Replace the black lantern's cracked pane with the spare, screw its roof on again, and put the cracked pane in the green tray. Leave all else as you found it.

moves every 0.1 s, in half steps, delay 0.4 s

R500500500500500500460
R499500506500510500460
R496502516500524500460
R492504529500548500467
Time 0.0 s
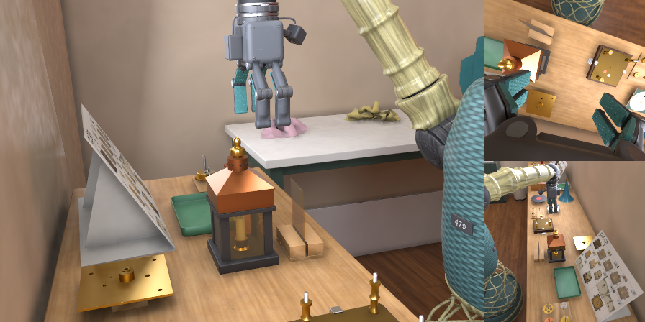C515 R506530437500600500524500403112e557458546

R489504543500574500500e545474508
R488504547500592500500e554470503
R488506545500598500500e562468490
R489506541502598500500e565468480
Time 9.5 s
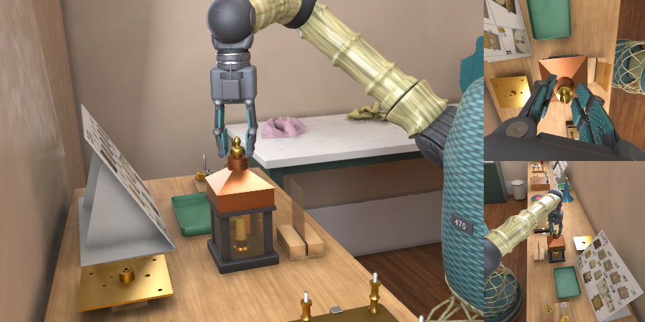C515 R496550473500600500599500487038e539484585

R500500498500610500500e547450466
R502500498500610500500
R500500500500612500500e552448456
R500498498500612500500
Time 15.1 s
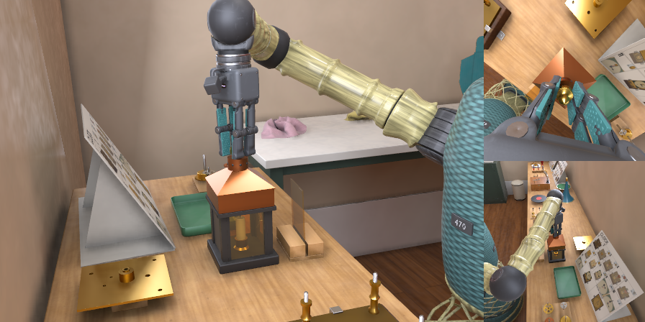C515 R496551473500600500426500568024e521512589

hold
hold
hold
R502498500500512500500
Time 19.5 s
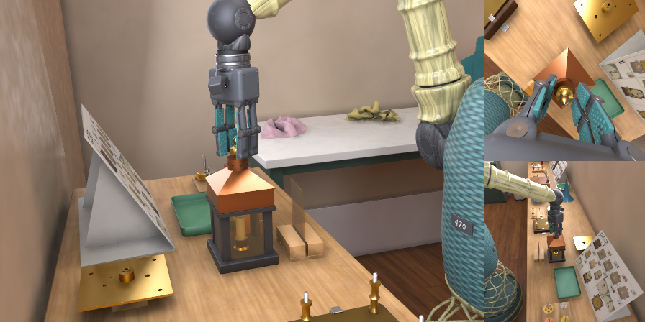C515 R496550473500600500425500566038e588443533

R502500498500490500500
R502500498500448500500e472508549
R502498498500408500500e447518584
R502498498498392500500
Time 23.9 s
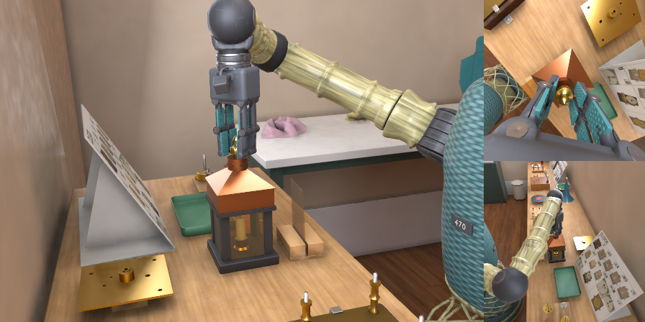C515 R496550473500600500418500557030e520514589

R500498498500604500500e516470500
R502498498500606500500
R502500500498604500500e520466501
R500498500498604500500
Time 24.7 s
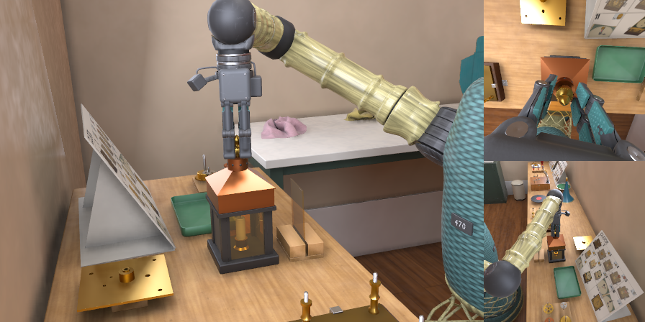C515 R496551473500600500509500600037e526504589

R500500500500606500500e527462493
R500498498500606500500
R500498498500606500500e530458490
R502498500500608500500
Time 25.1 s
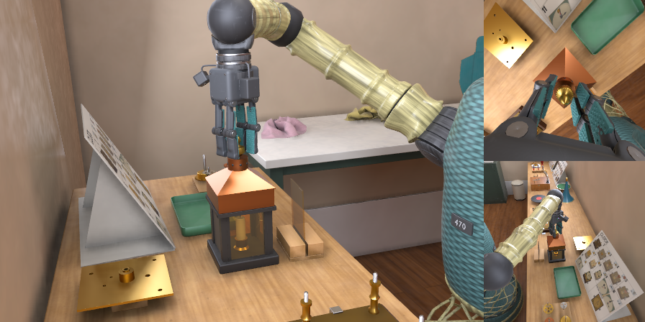C515 R496550473500600500578500562037e531496588

R502498500500610500500e536454484
R500498498500610500500
R500500498500612500500e539452477
R502498498500610500500
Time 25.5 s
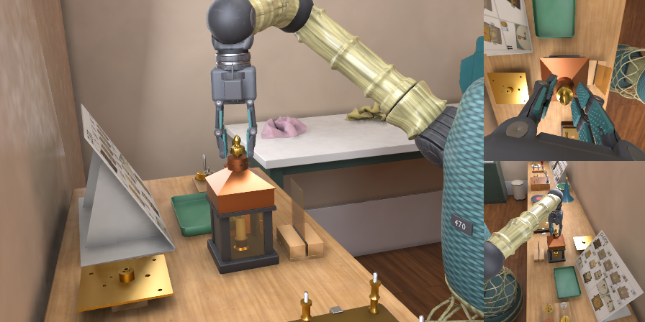C515 R496550473500600500599500485037e537487586

R500498500500610500500e544450471
R500498498500610500500
R500500498500610500500e549448460
R502500500500610500500
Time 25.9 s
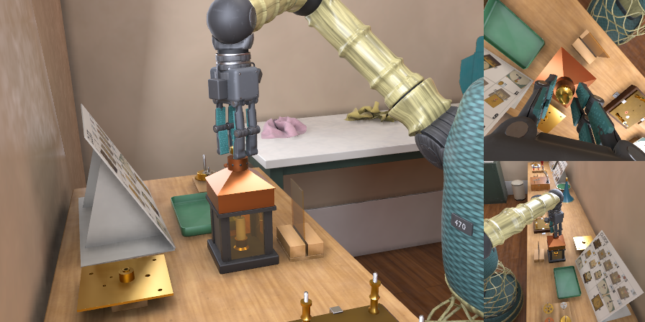C515 R496550473500600500554500416037e546476581

R502500500500608500500e555448450
R500498498500610500500
R500498498500612500500e561452435
R500498498500610500500
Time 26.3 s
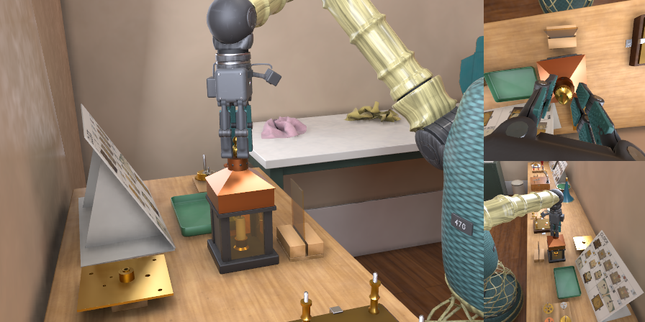C515 R496550473500600500472500404037e556464574

R500500500500610500500e562460423
R500500500502610500500
R500500500502610500500e561468413
R500498498500604500500
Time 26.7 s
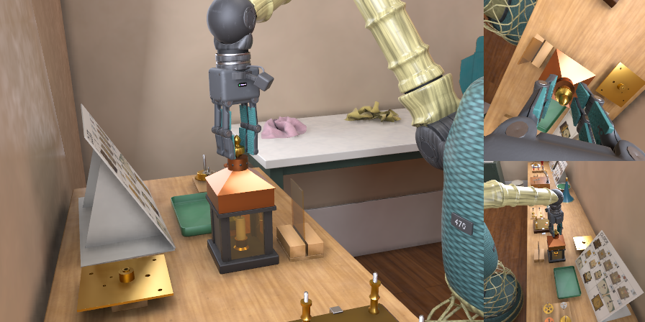C515 R496550473500600500409500458037e569453561

R500500500500566500500
R500500500500522500500
hold
R500500502500500500500
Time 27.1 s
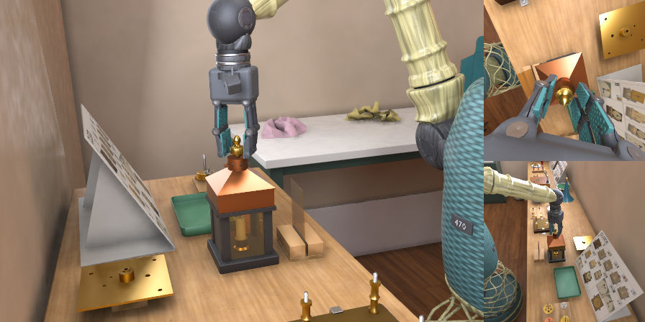C515 R496550473500600500405500531037e583445542

hold
R502500498500500500462
hold
hold
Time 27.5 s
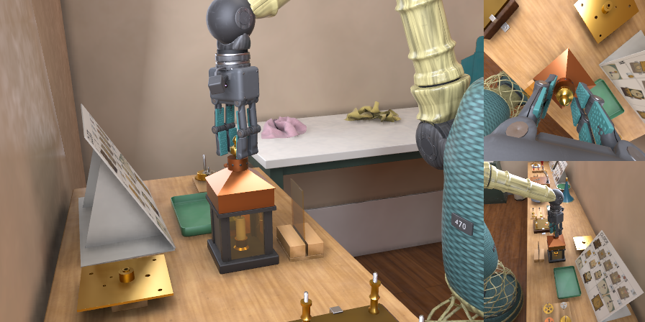C515 R496550473500600500425500566037e588443535

hold
R501498496500494500500
R501498496500456500500e475508541
R501498496500414500500e450520578
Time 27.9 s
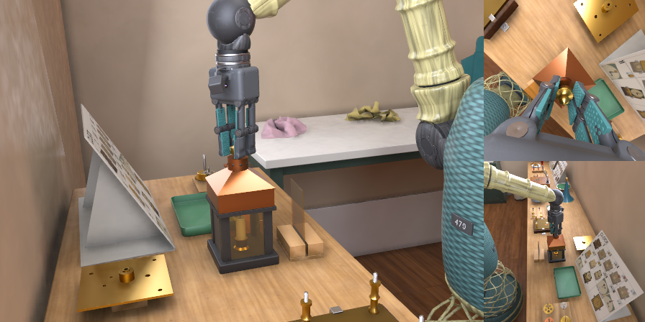C515 R496550473500600500425500566024e588443535

R500498498498392500500
R501498496498388500500e436534593
R502496496498388500500e432540590
R501496496498388500500e435546584
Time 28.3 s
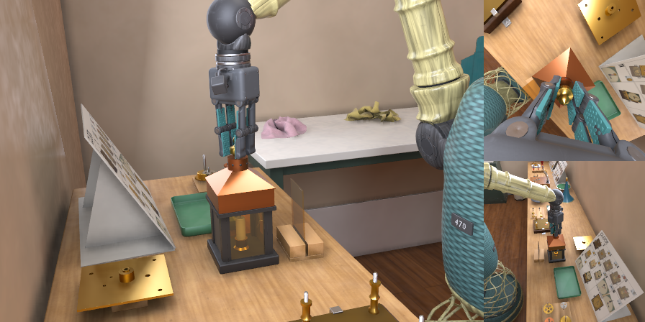C515 R496550473500600500416500555024e585444538

R501496496498388500500
R501496496498388500500e437552569
R501496496498388500500
R500496498498388500500e440558557
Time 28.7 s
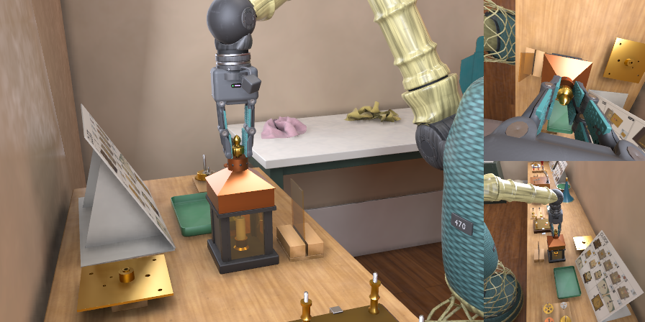C515 R496550473500600501401500486024e572451557

R501494496498388500500
R500494498498388500500e446558544
R500494498498388500500
R500494498498390500500e454556532
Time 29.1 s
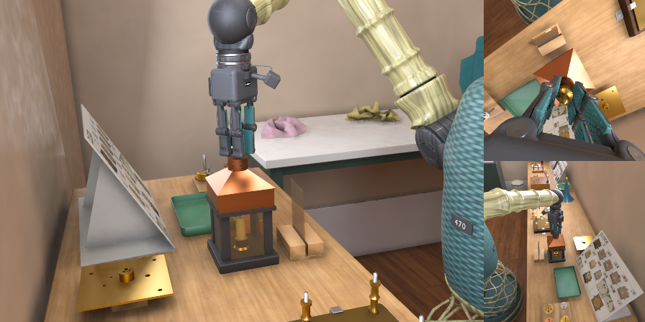C515 R496550473500600501454501411024e559461571

R500494498498390500500
R500494498498388500500e457552523
R500494498500388500500
R500494498500388500500e464550518
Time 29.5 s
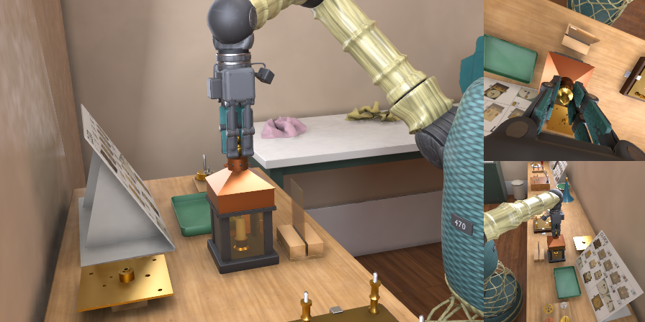C515 R496550473500600501538501407024e548473580

R500494498500390500500
R500494498498394500500e470544512
R500494498498394500500
R500494498500394500500e471542506
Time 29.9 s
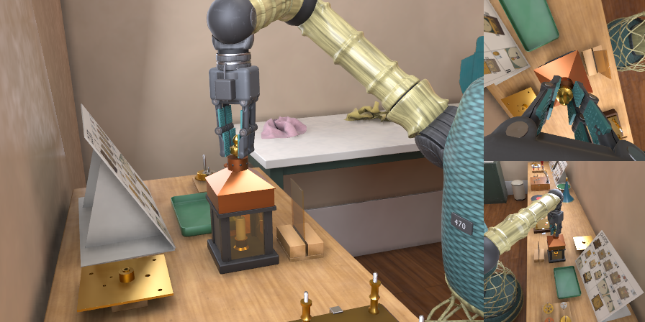C515 R496550473500600501594500467024e539484585

R500494498500394502500
R500494498500396500500e475538505
R500494498500396500500
R500494498500396500500e479536503
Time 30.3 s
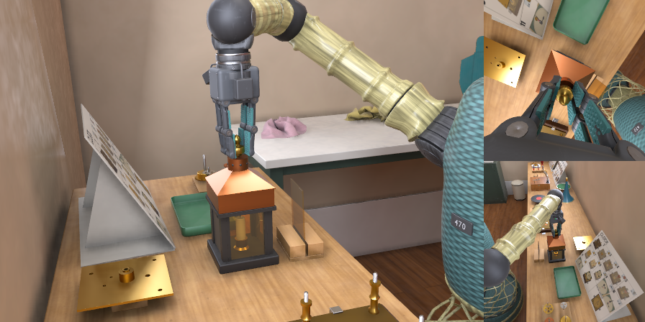C515 R496550473500600500588500547024e532494588

R500492498500394502500
R500492498500394500500e480536501
R500492498500394500500e478536499
R500492498500394502500e482532500
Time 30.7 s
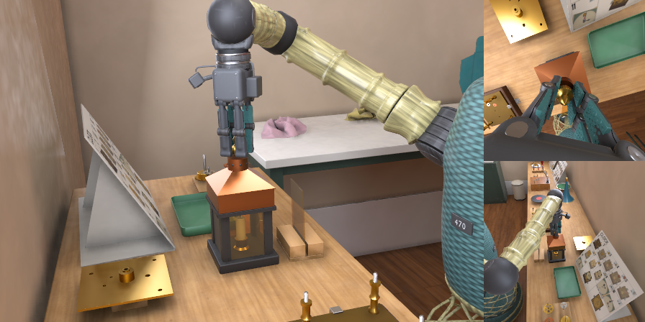C515 R496550473500600500526499596024e526503589

R500492498500412502500e486526500
R500498500500454500500
R500502500
R502500498500498500500
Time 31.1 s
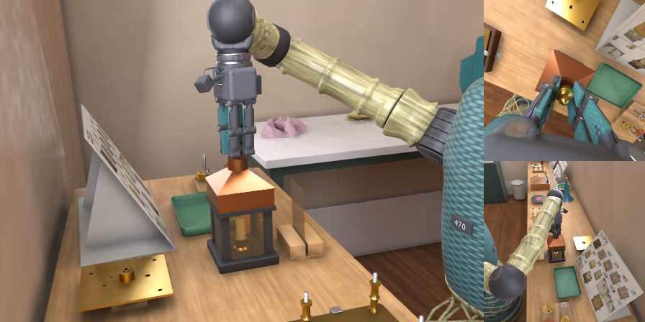C515 R496550473500600500457500590024e522511589

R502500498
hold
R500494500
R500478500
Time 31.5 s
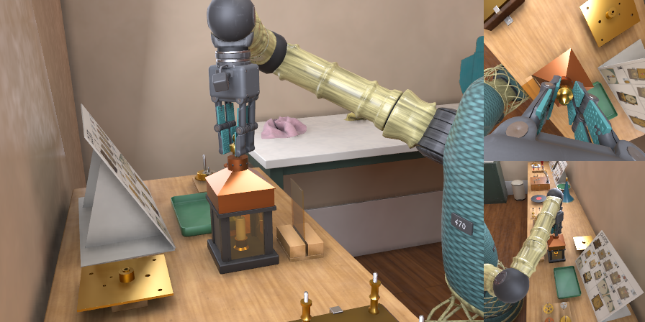C515 R496549473500600500418500558024e520515589

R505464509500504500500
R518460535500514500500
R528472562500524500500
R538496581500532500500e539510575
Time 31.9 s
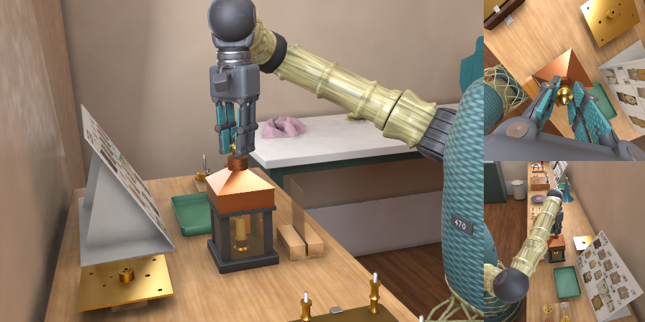C515 R496549473500600500418500557024e520514589

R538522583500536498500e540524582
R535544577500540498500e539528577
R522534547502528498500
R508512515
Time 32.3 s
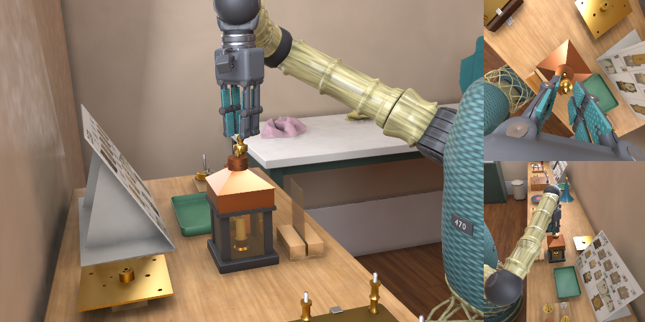C515 R499542478500600500423500563025e525511595

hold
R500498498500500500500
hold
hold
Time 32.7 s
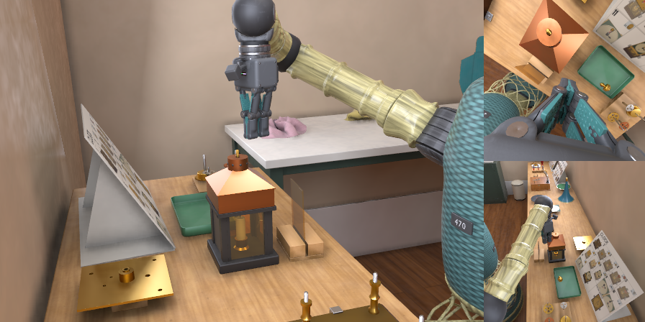C515 R506548495500600499443500582000e532516611

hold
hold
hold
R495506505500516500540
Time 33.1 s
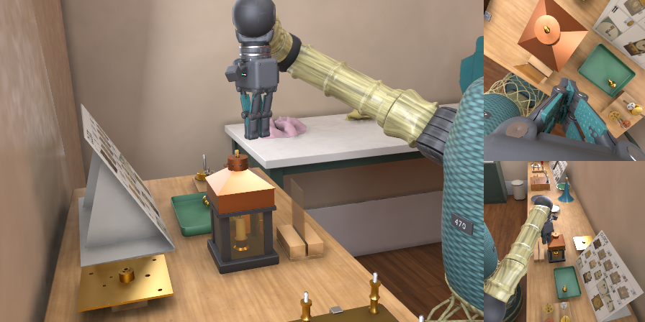C515 R507549496500600500444500583000e533516611

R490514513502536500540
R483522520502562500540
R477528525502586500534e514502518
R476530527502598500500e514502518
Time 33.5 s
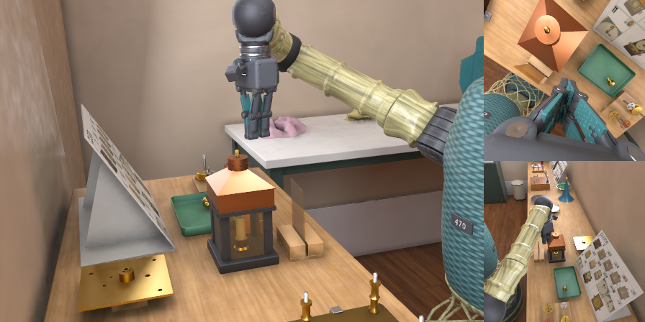C515 R507549496500600500444500583000e533516611

R477528525504602501500e514496516
R479526524504602502500e515492512
R481524522503602504500e515492512
R481524524503602504500e513492510
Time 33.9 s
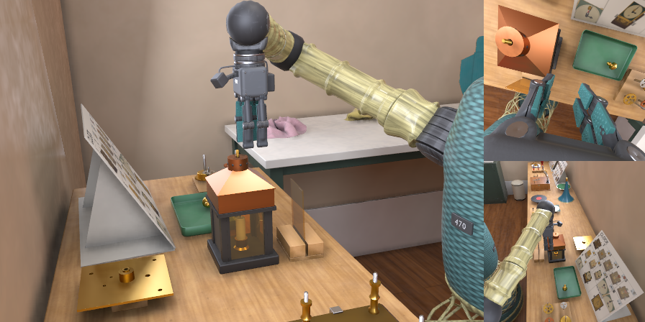C515 R503553500500600501487499599048e535516614

R481524522503602504500e513490508
R483522520503602504500e513488506
R483522520503602504500e512488503
R483520520503602506500e510490503
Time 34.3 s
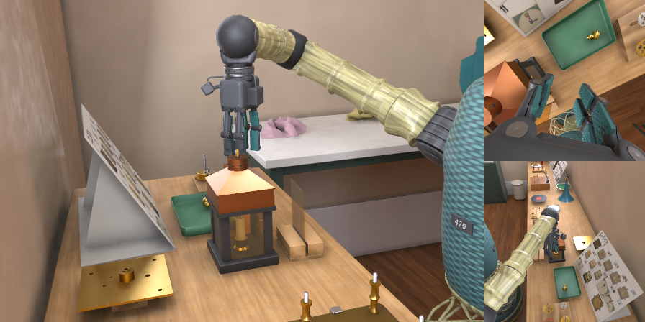C515 R498560506500600504560497580048e538515617

R484522518505602507500e510488503
R483522520505602509500e510488501
R483520520505602509500e510488501
R483520520503602508500e508486499
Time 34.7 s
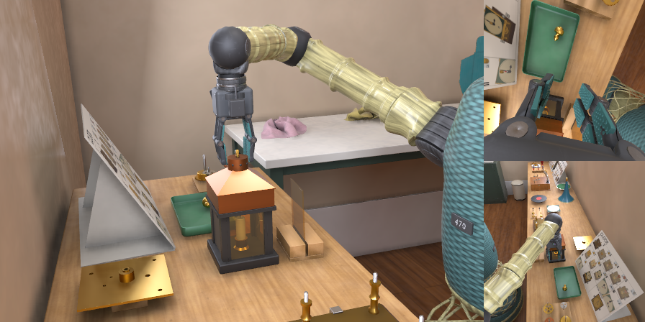C515 R494565511501600506599498513048e541513618

R482520518503600510500e508486499
R482522518505602511500e508486499
R483522520505602511500e506486497
R483522520505600511500e506486497
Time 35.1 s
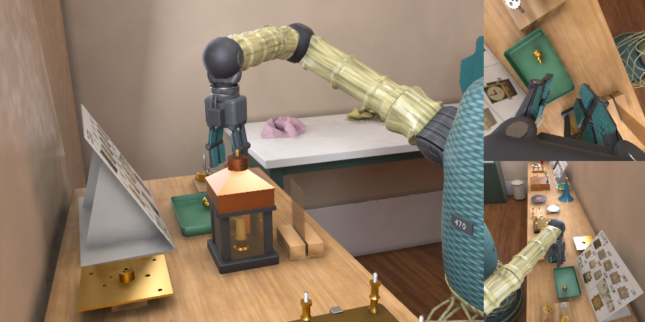C515 R490570516501600509579505439048e543510619

R481522522504602513500e506486497
R479522522504602515500e508486497
R481524522504600515500e507484495
R481526524504602515500e505484493
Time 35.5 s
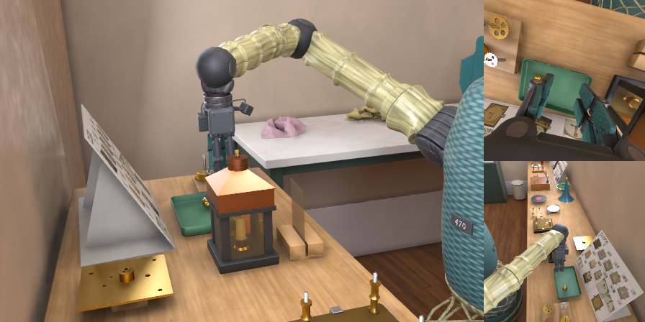C515 R486575520501599512512511401048e545507618

R479526524504602515500e505484493
R477530525502598514500e503488492
R476530527502592514500e501490492
R481522522504570513500e501492494
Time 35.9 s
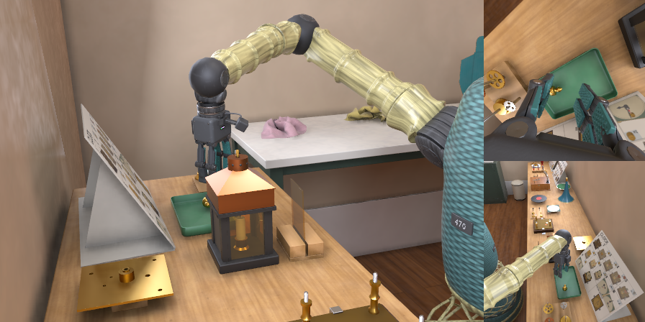C515 R482581526501599514438512422048e546504617

R488516515503546508500
R495508507501522504500
hold
hold
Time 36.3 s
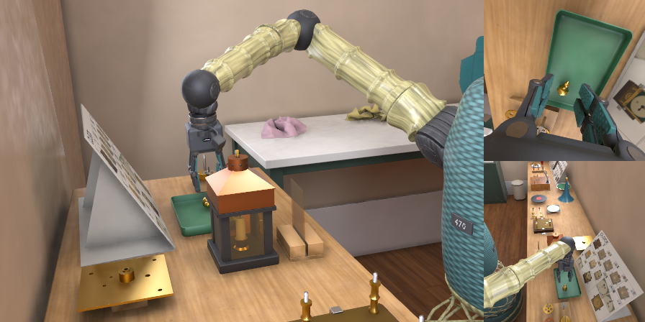C515 R477587532502599516401504486048e547501616

R500500498500500500500
R500502498
R500514500498494500500
R502530502498490500500
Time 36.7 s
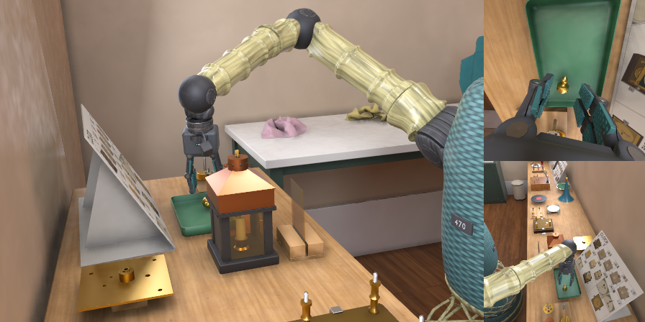C515 R475589534501598517400500507048e547501615

R504544502498490500500e491522509
R502550500498492502500e489524509
R500542498e490516503
R502526498
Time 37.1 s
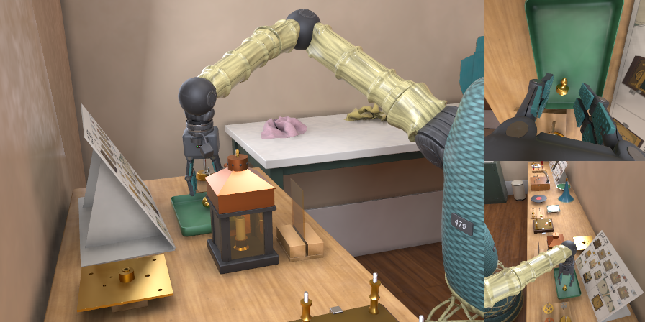C515 R475592534501599517400500505048e546501615

R502512498
hold
hold
hold
